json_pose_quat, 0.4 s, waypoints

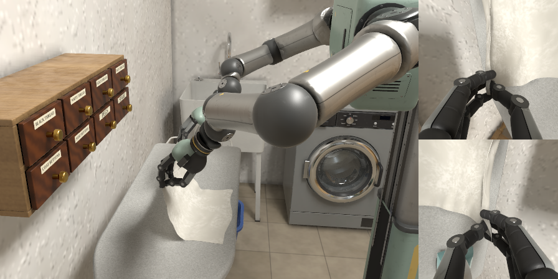R 564 -134 1043, 61 21 -77, 72 25 64, 0, tips 0 -7 145, 23 -5 145, 0 9 150, -23 -3 144. L 570 126 1047, 61 -22 -76, -72 25 -65, 0, tips 0 6 145, 23 4 144, 0 -10 149, -23 3 144. Camera 370 1085 1546, 8 -93 -37, -100 -10 1
{"right": {"position": [0.564, -0.134, 1.043], "rotation": [0.197, 0.544, 0.767, 0.279], "gripper": 0.000, "thumb": [0.000, -0.007, 0.145], "index": [0.023, -0.005, 0.145], "middle": [0.000, 0.009, 0.150], "ring": [-0.023, -0.003, 0.144]}, "left": {"position": [0.570, 0.126, 1.047], "rotation": [0.199, -0.541, 0.766, -0.283], "gripper": 0.000, "thumb": [0.000, 0.006, 0.145], "index": [0.023, 0.004, 0.144], "middle": [0.000, -0.010, 0.149], "ring": [-0.023, 0.003, 0.144]}}

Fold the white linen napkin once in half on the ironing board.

{"right": {"position": [0.556, -0.134, 1.036], "thumb": [0.000, 0.003, 0.140], "index": [0.023, -0.005, 0.144], "middle": [0.000, -0.005, 0.144], "ring": [-0.023, -0.003, 0.145]}, "left": {"position": [0.568, 0.127, 1.036], "thumb": [0.000, -0.005, 0.140], "middle": [0.000, 0.003, 0.144]}}
